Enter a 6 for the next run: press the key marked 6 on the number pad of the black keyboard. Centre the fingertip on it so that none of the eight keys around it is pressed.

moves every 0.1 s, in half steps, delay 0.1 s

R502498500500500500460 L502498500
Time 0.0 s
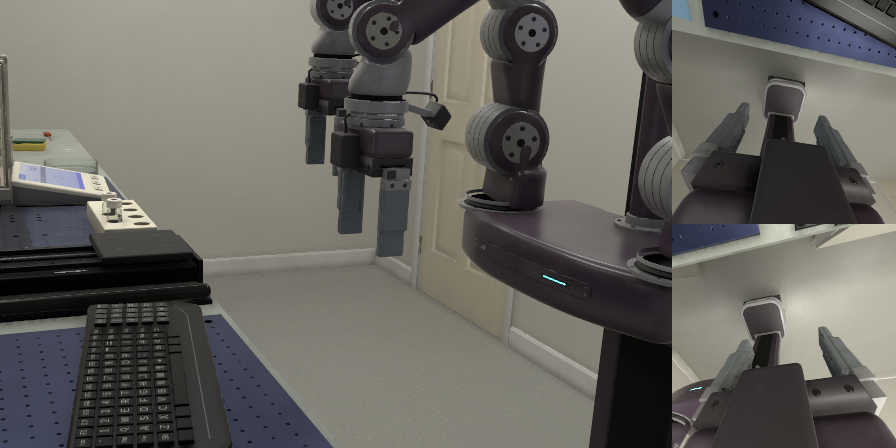C514 R500556558501600500460500592094e558464570 L512564480501600500461500592094e572472483

R491502493498500502460
R473510484494502503460
R451518471491504505460
R430526462487506508464
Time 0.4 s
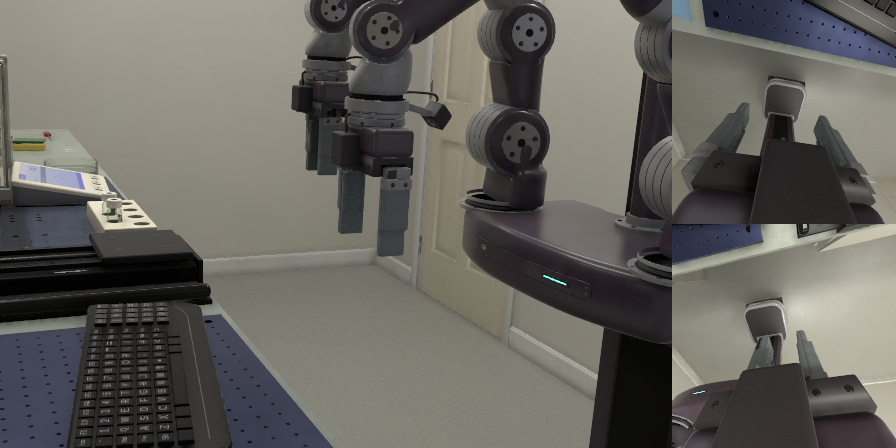C514 R496558556500600498461502592021e555464569 L512564480501600500461500592094e571472483

R419532453483506510500
R414534452483506510500
R417534453484506512500
R417536453482506513500
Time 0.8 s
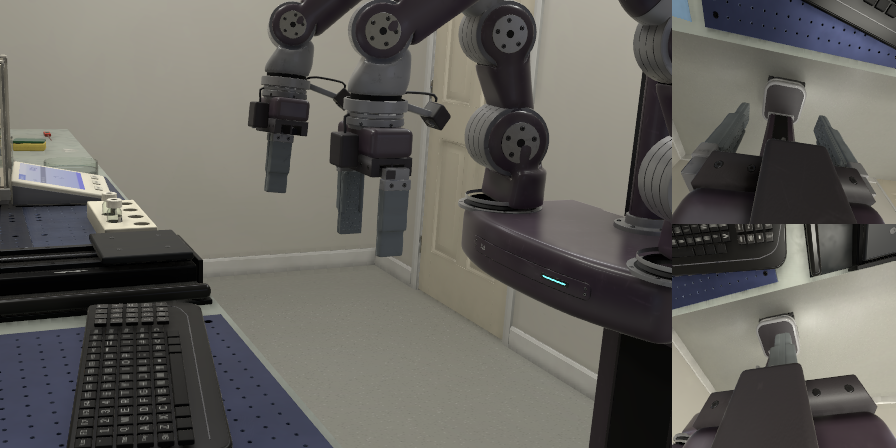C514 R479565546494599488465509593000e541468566 L512564480501600500461501592094e571472483

R419538453482506513500
R419540453482506513500
R419542453484506512500
R421544455484506512500
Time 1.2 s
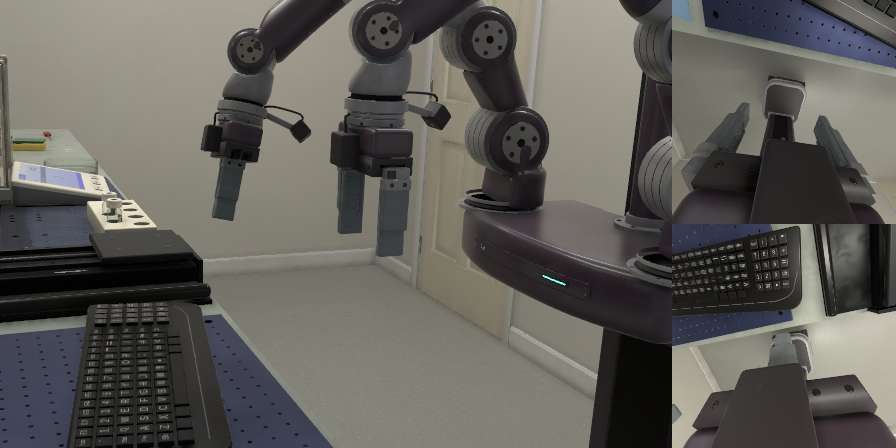C514 R462573536486596476468518593000e526476563 L512564480501600500461501592094e572472483

R423548456482506513500
R425550458482506513500
R430550462483506510500
R439548466485506510500
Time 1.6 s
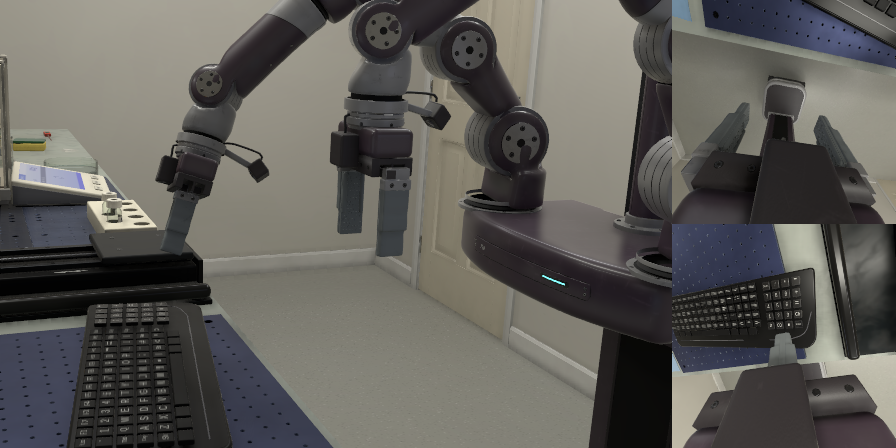C514 R445584527479592466470527592000e513487560 L512564480501600500461501592094e572472483

R452542473487504510500
R465532479489504508500
R476524485493504507500
R484516490495502505500
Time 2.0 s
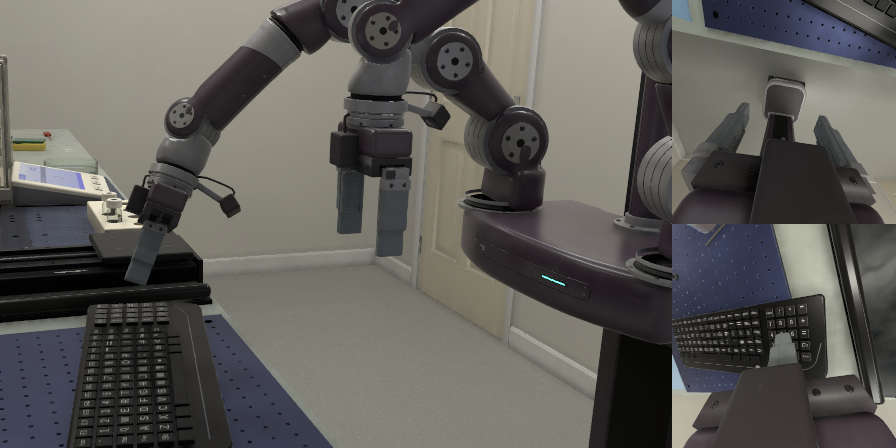C514 R436593522474588460472533590000e504498558 L512564480501600500461501592094e572472483

R493508493
R498502498498500502500
hold
hold
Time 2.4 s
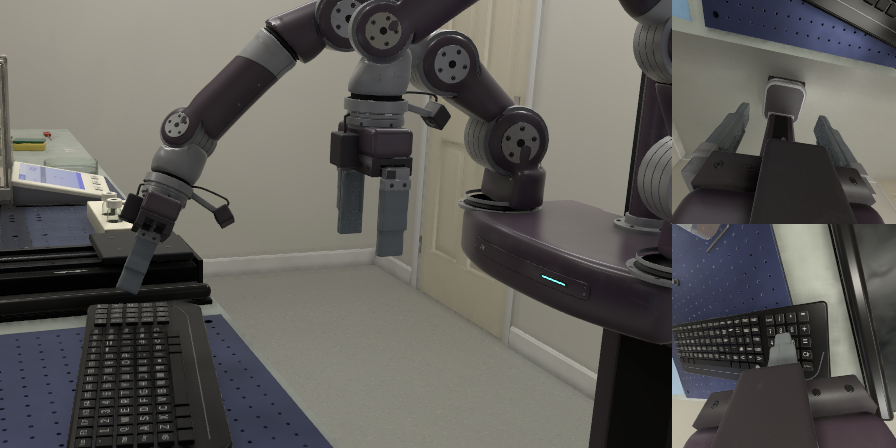C514 R434595521472586458472534590000e503501557 L512564480501600500461501592094e572472483

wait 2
R504496497
hold
R504496499
R504496499
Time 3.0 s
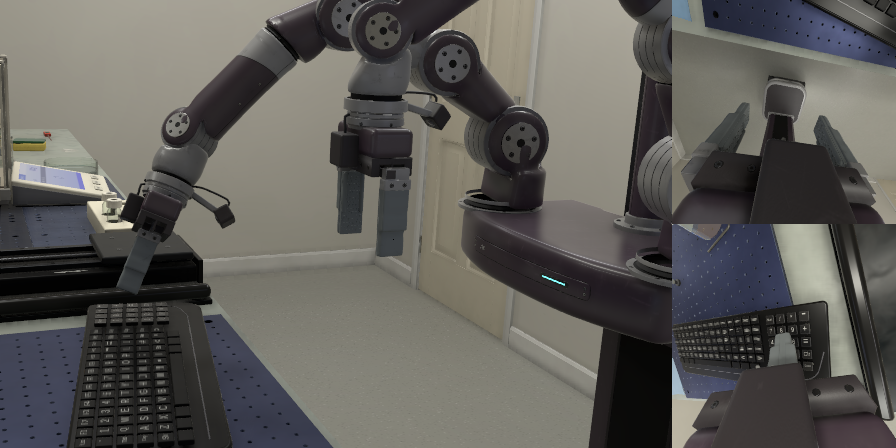C514 R434595521472586458472534590000e503501557 L512564480501600500461501592094e572472483

hold
hold
R498506500
R496514499
R498518498
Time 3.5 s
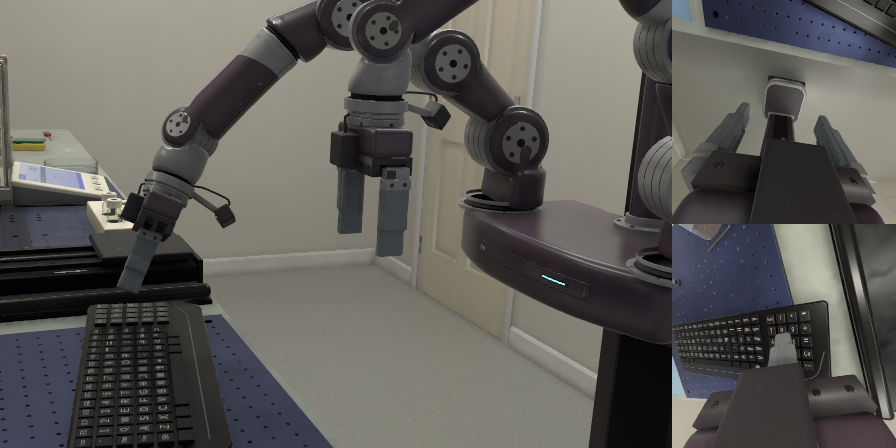C514 R434595521472586458471534590000e503501557 L512564480501600500461500592094e572472483

R502518500
R502518500
R502518500
R502512500
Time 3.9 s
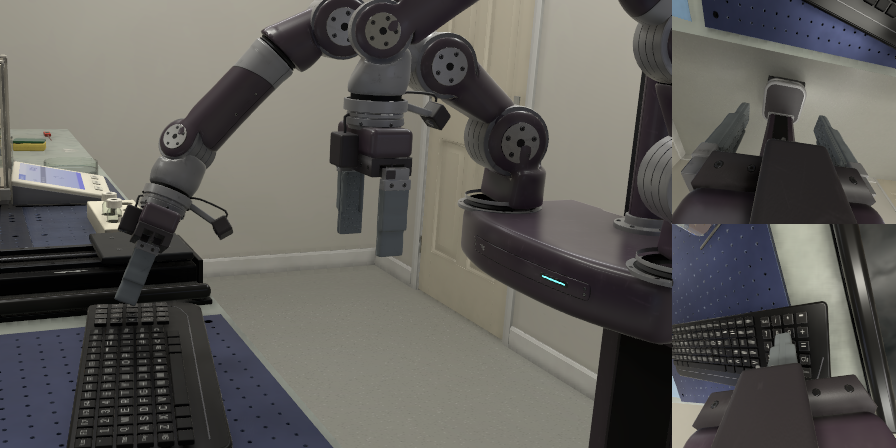C514 R433599521472586458472534590000e501504557 L512564480501600500461501592094e572472483

R502502502
R502484502
R504460501
R507430505
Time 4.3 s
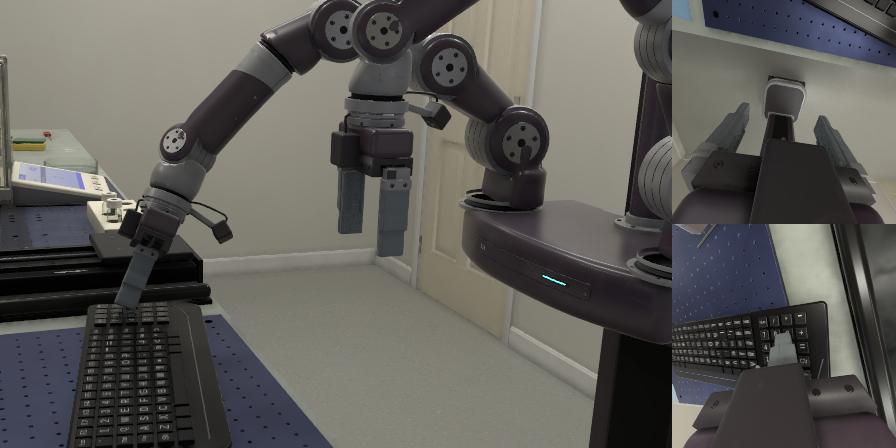C514 R433600521472586458471534590000e501505557 L512564480501600500461500592094e572472483

R514408514500500500540
R522400527500500500540
R527404536500500500540
R530422542500500500540
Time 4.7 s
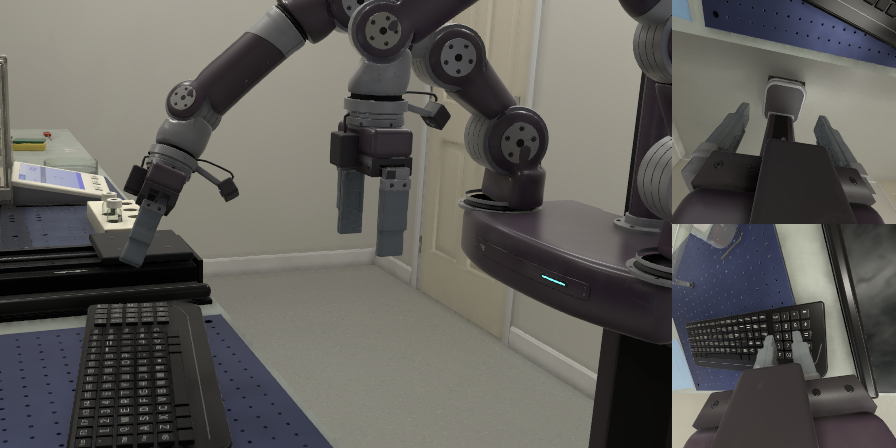C514 R435583524471586458472534590039e508493560 L512564480501600500461500592094e572472483

R530446540500500498540
R520472525502500498515
R509490509
hold
